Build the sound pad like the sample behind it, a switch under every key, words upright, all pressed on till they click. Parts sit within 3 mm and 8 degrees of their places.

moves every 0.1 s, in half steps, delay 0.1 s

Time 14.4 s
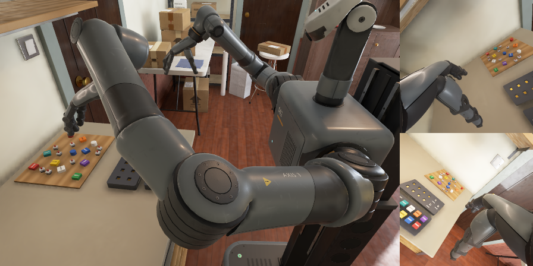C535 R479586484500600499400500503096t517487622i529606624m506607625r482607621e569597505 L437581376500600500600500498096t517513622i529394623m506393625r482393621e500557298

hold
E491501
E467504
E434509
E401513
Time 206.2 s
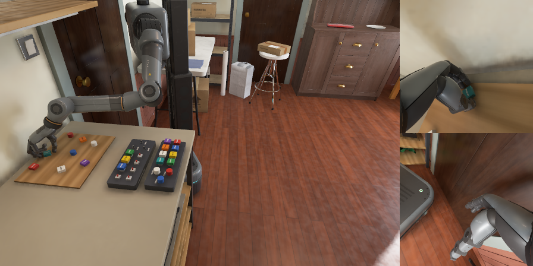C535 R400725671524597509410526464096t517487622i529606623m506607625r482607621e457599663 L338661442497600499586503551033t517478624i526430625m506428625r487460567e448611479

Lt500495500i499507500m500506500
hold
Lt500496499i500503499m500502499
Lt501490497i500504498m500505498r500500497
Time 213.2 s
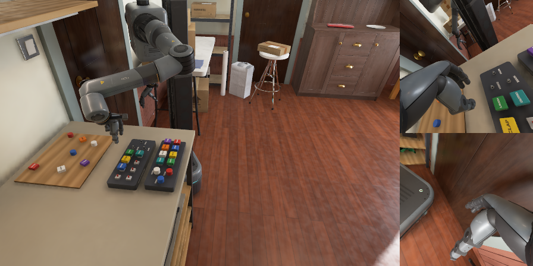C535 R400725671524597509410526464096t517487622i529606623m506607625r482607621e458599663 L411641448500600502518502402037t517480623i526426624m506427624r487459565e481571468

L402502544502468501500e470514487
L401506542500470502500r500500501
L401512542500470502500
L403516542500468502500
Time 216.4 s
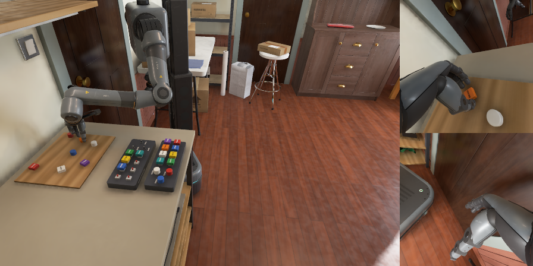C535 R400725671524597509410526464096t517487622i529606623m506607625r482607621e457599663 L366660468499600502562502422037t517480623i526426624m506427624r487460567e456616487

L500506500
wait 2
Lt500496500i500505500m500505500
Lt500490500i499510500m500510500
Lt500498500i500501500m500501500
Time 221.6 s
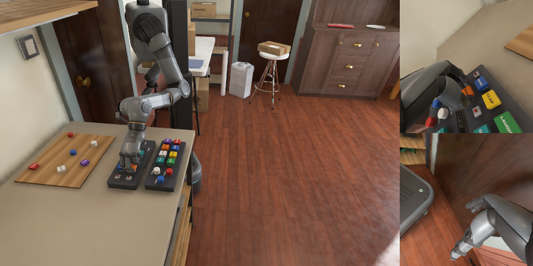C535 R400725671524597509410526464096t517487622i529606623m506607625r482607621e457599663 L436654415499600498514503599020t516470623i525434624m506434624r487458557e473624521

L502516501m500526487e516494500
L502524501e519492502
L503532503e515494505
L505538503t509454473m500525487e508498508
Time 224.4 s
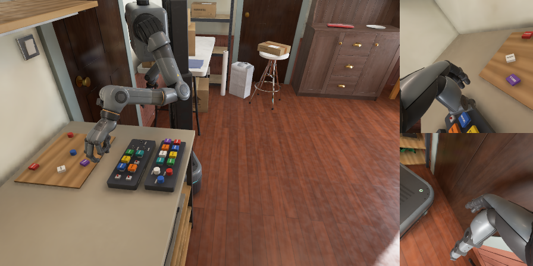C535 R400725671524597509410526464096t517487622i529606623m506607625r482607621e458599663 L404641417498600496552505586038t516481623i526426624m506426624r487460565e471621504

L391508508499538502500r500500501
L393514507499538502500r500500501
L399520506499536502500
L407526506499534502500
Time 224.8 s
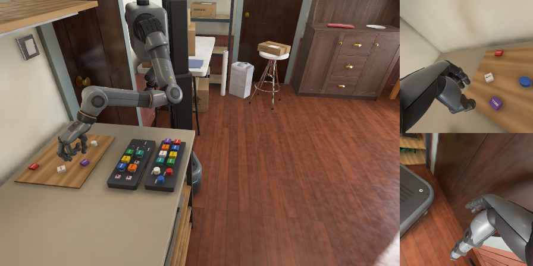C535 R400725671524597509410526464096t517487622i529606623m506607625r482607621e458599663 L380643418496600496574506567038t516480624i526426624m506426624r487460566e461619494

L427534503499526502500
L447538502499518502500
L472532503499510502500
L488524503
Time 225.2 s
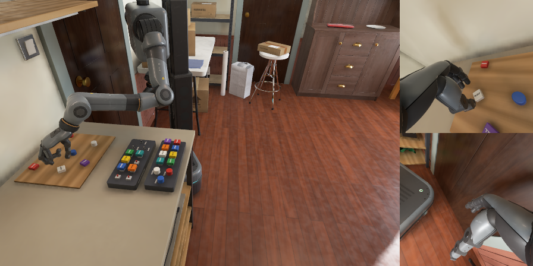C535 R400725671524597509410526464096t517487622i529606623m506607625r482607621e458599663 L365650419494600496584507553038t516480624i526426624m506426624r487460567e455619490

L496514501500502502500
hold
hold
hold
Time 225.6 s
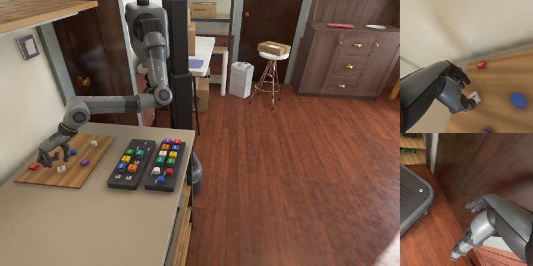C535 R400725671524597509410526464096t517487622i529606623m506607625r482607621e458599663 L364653419493600496585508552038t516480624i526426624m506426624r487460567e455619491

L501512498
L503524497
L501530498498502500500
L501530498
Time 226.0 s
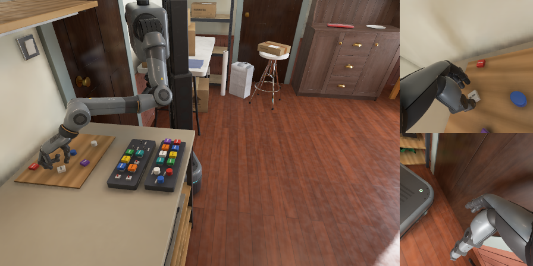C535 R400725671524597509410526464096t517487622i529606623m506607625r482607621e458599663 L365656419493600496585508552038t516480624i526426624m506426624r487460567e455619491

L502524500
L500516502
hold
L500502500
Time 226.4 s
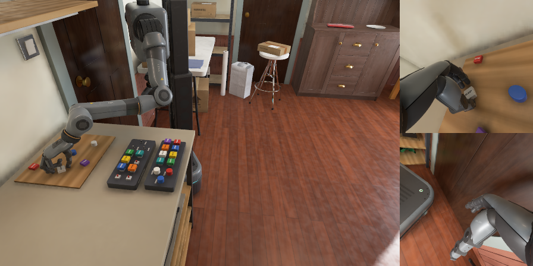C535 R400725671524597509410526464096t517487622i529606623m506607625r482607621e458599663 L365660419493600495585509551038t516480624i526426624m506426624r487460567e455620492

hold
hold
Lt500494500i500505500m500505500
Lt500489500i499510500m500511500
Lt500496499i500501500m500501500
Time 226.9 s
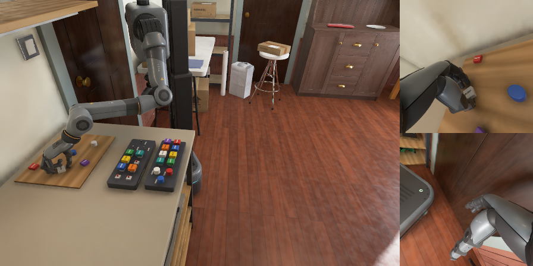C535 R400725671524597509410526464096t517487622i529606623m506607625r482607621e458599663 L365660419493600496585508551029t516476624i526430625m506431625r487460567e455620492

Lt501492498i500503499m500503499r500500498
Lt501488497i500504499m500504498r500500497
Lt501487497i499506499
L500492500t501489498r500500497
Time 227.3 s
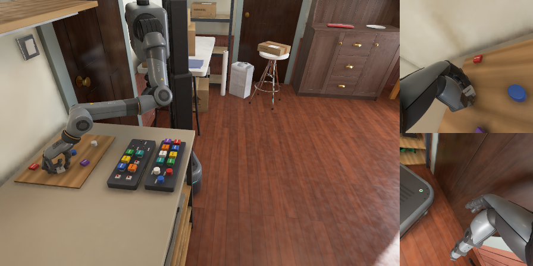C535 R400725671524597509410526464096t517487622i529606623m506607625r482607621e458599663 L365661419493600496585508551023t517471623i525432624m506432624r487460564e455620492

L500478500i500506499m500506499r500500497
L511460502500502500500m500506498
L526440504500506498500r500500497
L550434504500512498500t501489497
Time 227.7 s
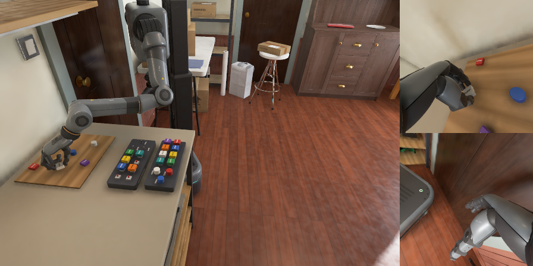C535 R400725671524597509410526464096t517487622i529606623m506607625r482607621e458599663 L367652419493600495586508550023t517471623i525432625m506433624r487460561e458618491

L575440505500520500500
L592454507502524500500r500499497
L598466507502526500500
L603476508502526500500
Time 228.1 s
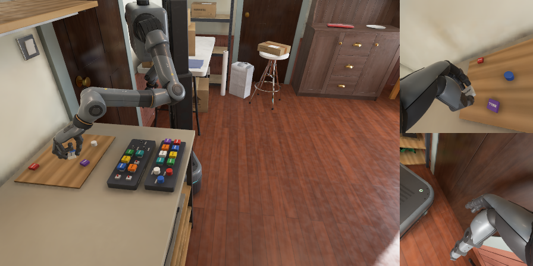C535 R400725671524597509410526464096t517487622i529606623m506607625r482607621e458599663 L386642420492600497593508535023t517471623i525432625m506433624r487459558e473613491

L605484508502528500500
L607490507500528500500r500498499e555478522
L606494506500528500500e547480524
L607502507502528500500e542480521
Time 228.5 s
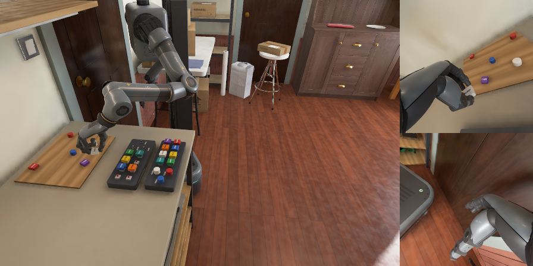C535 R400725671524597509410526464096t517487622i529606623m506607625r482607621e457599663 L408639422492600498598509515023t517471623i525432625m506433624r486457556e486608496

L607508507502526500500
L604516506501526498500
L596522506501524498500
L579528504502520500500
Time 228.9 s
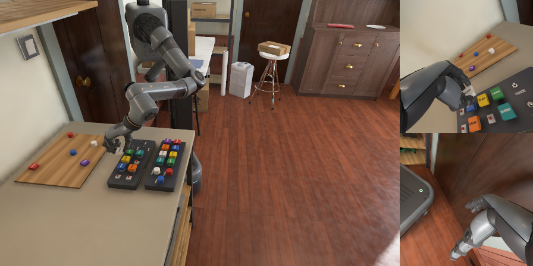C535 R400725671524597509410526464096t517487622i529606623m506607625r482607621e458599663 L430642424492600500600508496023t517471623i525432625m506433624r486457556e493604500

L558536503500514500500
L535536502500508498500
L513530501
L502520501502502500500
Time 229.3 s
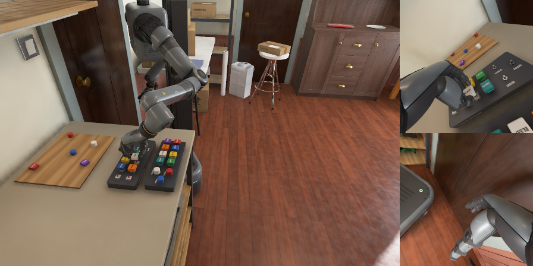C535 R400725671524597509410526464096t517487622i529606623m506607625r482607621e458599663 L439649424492600500599508489023t517471623i525432625m506433624r486457556e494604501

hold
hold
hold
L498504500500502500500
L496510501500504502500
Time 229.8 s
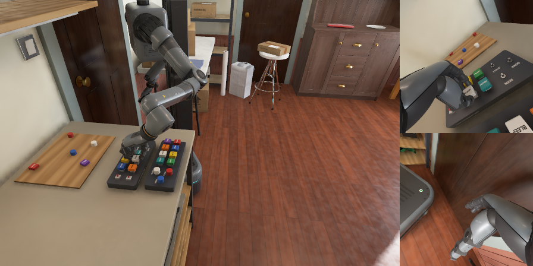C535 R400725671524597509410526464096t517487622i529606623m506607625r482607621e458599663 L439650425492600501599508488023t517471623i525432625m506433624r486457556e493604501

L496512501
L498512500499502502500
L500510500
hold
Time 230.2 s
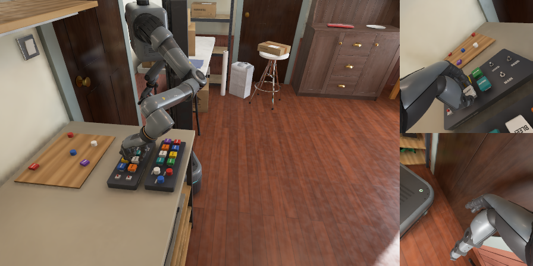C535 R400725671524597509410526464096t517487622i529606623m506607625r482607621e458599663 L438652425490600501599510486023t517471623i525432624m506433624r486457556e493605501

L500508500
hold
hold
hold
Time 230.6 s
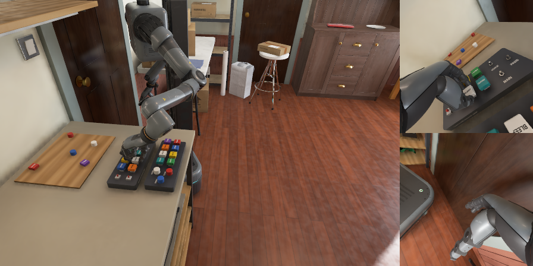C535 R400725671524597509410526464096t517487622i529606623m506607625r482607621e457599663 L438653425490599501598510486023t517471623i525432625m506433624r486457556e493605501

Lt500494499i500503500m500502500
Lt501500500i500501500m500501500
Lt500501500i500499500m500499500
Lt500502500i500498500m500498500
Lt500502500i500497500m500497500
Lm500497500
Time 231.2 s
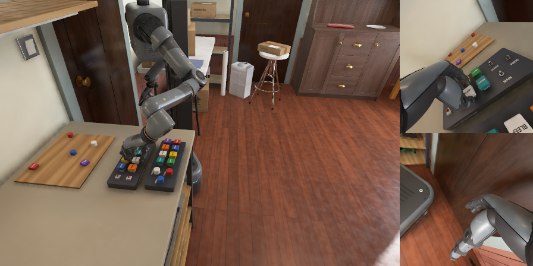C535 R400725671524597509410526464096t517487622i529606623m506607625r482607621e457599663 L438653425490599501598510486027t517475623i526431624m506432623r486457556e493605501

Li500497500m500497500
Li500496500m500496501
L496498501501502494500
L494492501498502484500m500496501
L493490504498502482500i500496501
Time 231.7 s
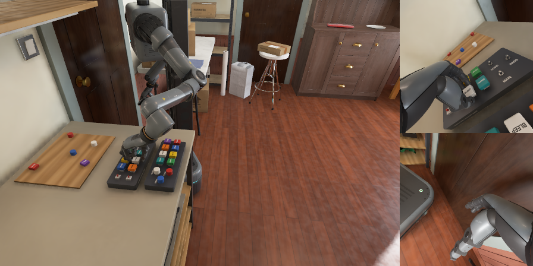C535 R400725671524597509410526464096t517487622i529606623m506607625r482607621e457599663 L439652425495600500599505485028t517475623i526430624m506430623r486457556e493604500

L495490505
L497494505499500496500m500497501
Lm500500501
Lm500503500
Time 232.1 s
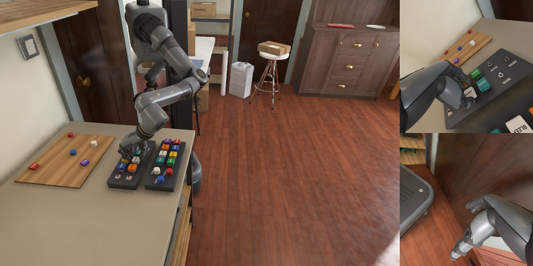C535 R400725671524597509410526464096t517487622i529606623m506607625r482607621e458599663 L438651425500600499599500485031t517475623i526428625m506427624r486457556e494603500

Li500497500
hold
L500500500t500496500i500504500m500504500r500503510
Li500505500m500504500
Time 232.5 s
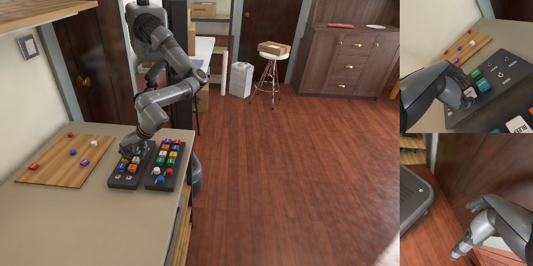C535 R400725671524597509410526464096t517487622i529606623m506607625r482607621e458599663 L438651425500600500599500485029t517474623i526429625m506431624r487458558e494603500

Lt500496500m500504500
Lt500497500i500505500m500504500
Lt500497500i500505500m500504500r500500501
Lt500501500i500501500m500499500
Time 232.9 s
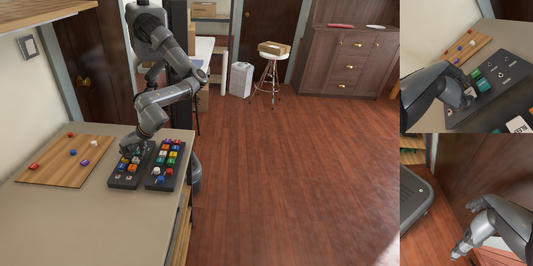C535 R400725671524597509410526464096t517487622i529606623m506607625r482607621e458599663 L438651425500600500599500485020t517471624i525435625m506435624r487460566e494603500

Lt500494498i500502499m500502499
Lt500492498i500503499m500503499r500500499
Lr500499498
Lt500496500
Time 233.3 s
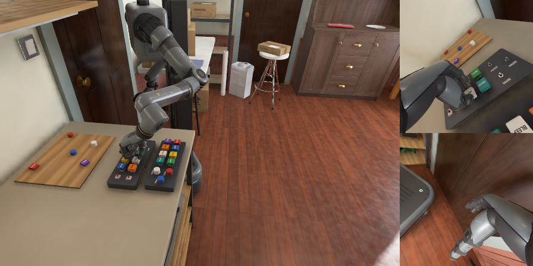C535 R400725671524597509410526464096t517487622i529606623m506607625r482607621e458599663 L438651425500600500599500485013t517466622i525437624m506437624r487460566e494603500

Lt501497499m500503499
Lt501496499i500502500r500500499
Lt501495499m500504499r500500498
L500502500500498500500t501494498i500503499
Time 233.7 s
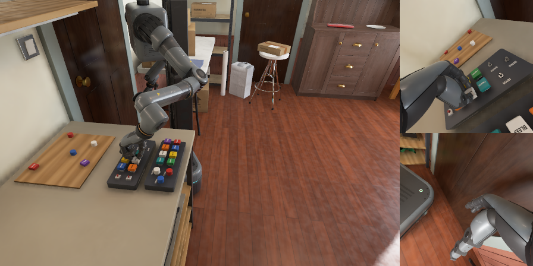C535 R400725671524597509410526464096t517487622i529606623m506607625r482607621e458599663 L438651425500600500599500485012t517466623i525438624m506437624r487459564e494603500

L500504500500492500500t501493498i500503499r500500498
L502510500500490500500t501492497i500503499m500505498
L504516499t501491497i500503499r500500498
L504524499t501490497m500506498r500499498
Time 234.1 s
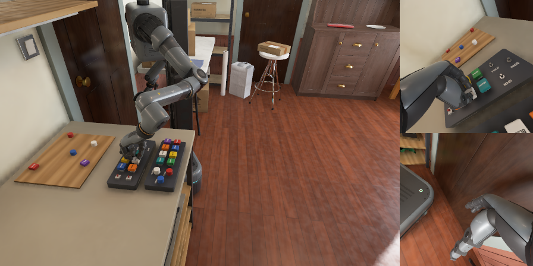C535 R400725672524597509410526464096t517487622i529606623m506607625r482607621e457599663 L438651426500600499599500489011t517465622i525439624m506436624r487459562e494603501

L506532499t502489497i500504499r500499498
L508536498t502488496m500507497r500499498
L508538498t502487496i500505499m500508497
L506532499t502486496
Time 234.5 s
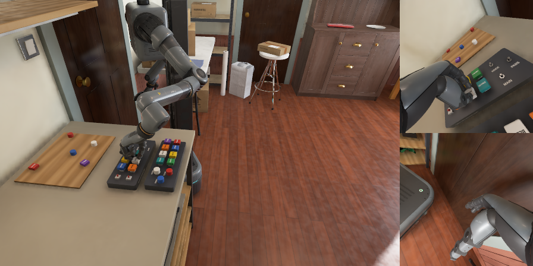C535 R400725672524597509410526464096t517487622i529606623m506607625r482607621e457599663 L438651426499600498599501489011t517465622i525439623m506436624r487458559e494604501

L503520497t502485495i500506498m500509497r500500499
L501512498t502484494
L500504498
L500500498t502483494i499507498m500510496r500499498
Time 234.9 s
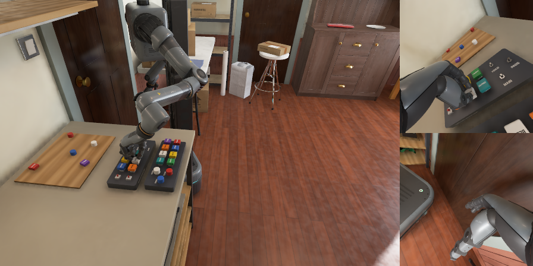C535 R400725671524597509410526464096t517487622i529606623m506607625r482607621e458599663 L438651426500600499599500490011t517465622i525439623m506437624r487458558e494604501

Lt502484494i500506498m500509496
Lt502485495m500509497
Lt502487495i500505498m500508497
Lt502488496i500504499m500507497
Lt501490497i500503499m500506498
Lt501499499i500498500m500500499r500502504
Lt500509501i501492501m500494500r500503507
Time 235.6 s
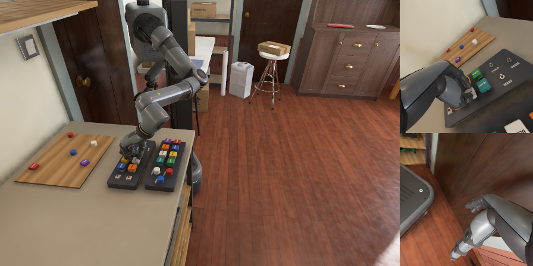C535 R400725671524597509410526464096t517487622i529606623m506607625r482607621e458599663 L438651426500600500599500489011t517465623i525439623m506437624r486457557e494603501

Lt500512501i501490501m500492500r500501506
L500500500t500513501i501490501r500500506
Lt500507501i500496501r500500504
Li500499500
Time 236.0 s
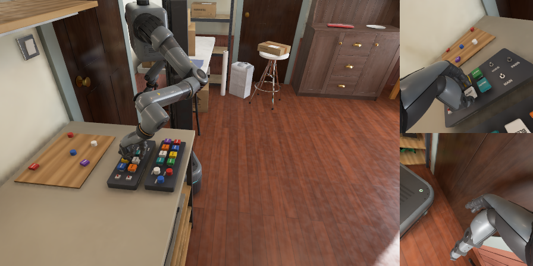C535 R400725671524597509410526464096t517487622i529606623m506607625r482607621e458599663 L438651425500600499599500489031t517477623i526429624m506429624r487459564e494603501

hold
L500500500500502500500
L500500500500508500500
L500500500500510500500
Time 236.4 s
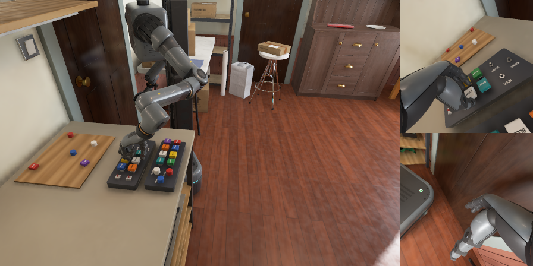C535 R400725671524597509410526464096t517487622i529606623m506607625r482607621e458599663 L438651425500600499599500487033t517478624i526429624m506429624r487460566e494603500

hold
hold
L498488500t500502499i500497500m500498500
L490474502
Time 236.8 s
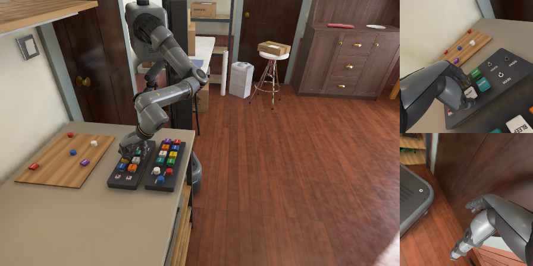C535 R400725671524597509410526464096t517487622i529606623m506607625r482607621e458599663 L438650425500600499599500484033t517478624i526429624m506428624r487460566e494603500

L468462504500506500500
L443460503500510502500t500501500
L419468505500514502500
L405478506502516500500
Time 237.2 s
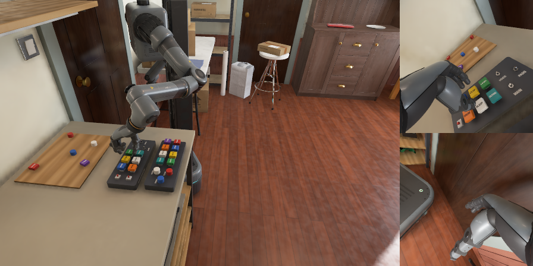C535 R400725671524597509410526464096t517487622i529606623m506607625r482607621e458599663 L427642426499600500598501478037t517480623i526426624m506427624r487460566e491602495

L399488506500516500500
L399498506500516502500
L399506506500516502500
L400512505500516502500
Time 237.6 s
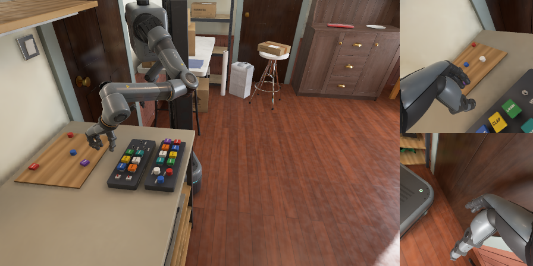C535 R400725671524597509410526464096t517487622i529606623m506607625r482607621e458599663 L404641427499600500594501466037t517480623i526426624m506427624r487460566e480602484

L407522506500516502500
L419530505500514502500
L439536504499510502500
L460538503499506502500
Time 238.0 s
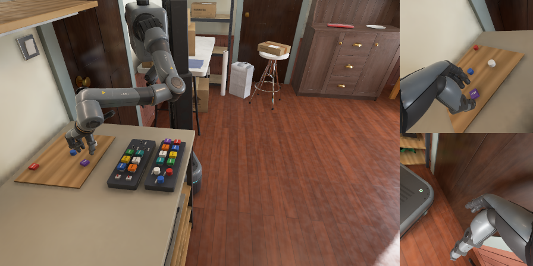C535 R400725671524597509410526464096t517487622i529606623m506607625r482607621e458599663 L387648428498600501590502456037t517480623i526426624m506427624r487460566e468604478

L480532503
L494522499
L498510500
L500502500
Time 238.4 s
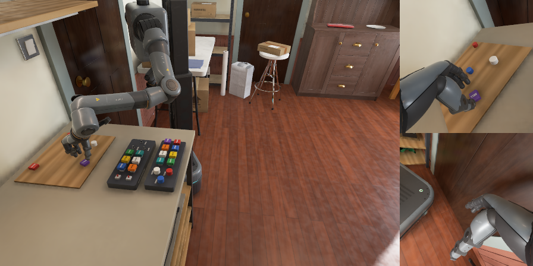C535 R400725671524597509410526464096t517487622i529606623m506607625r482607621e458599663 L384653429498600501589502455037t517480623i526426624m506427624r487460566e466605478

hold
hold
L500512500
L499524502
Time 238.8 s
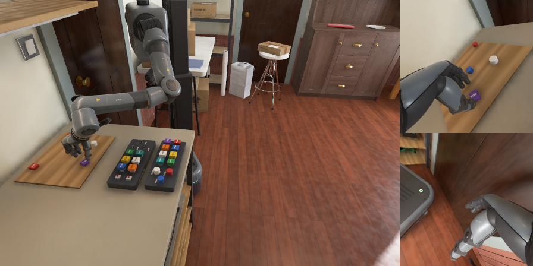C535 R400725671524597509410526464096t517487622i529606623m506607625r482607621e458599663 L384654429498600501589502455037t517480623i526426624m506427624r487460566e466606478

L499530502
L500530502
L500522500
L500514500
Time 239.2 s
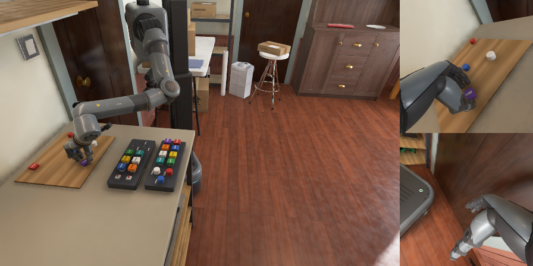C535 R400725671524597509410526464096t517487622i529606623m506607625r482607621e458599663 L384660429498600501589503455037t517480623i526426624m506427624r487460566e464607479

hold
L500502500
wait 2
Lt500495500i500505500m500505500
Lt500489500i499510500m500510500
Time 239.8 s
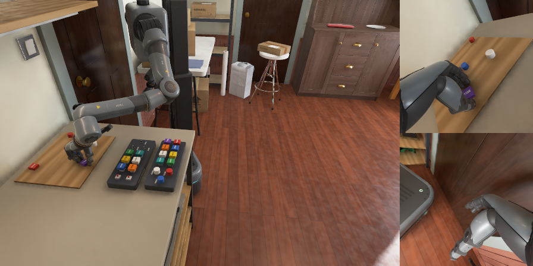C535 R400725671524597509410526464096t517487622i529606623m506607625r482607621e458599663 L384661429498600501589503455037t517480623i526426624m506427624r487460566e464607479

Lt500497500i500501500m500501500
Lt501493499i500502499m500502499r500500498
Lt500499500i500501500m500501500r500500501
Lt501494499i500505500m500505500r500500499
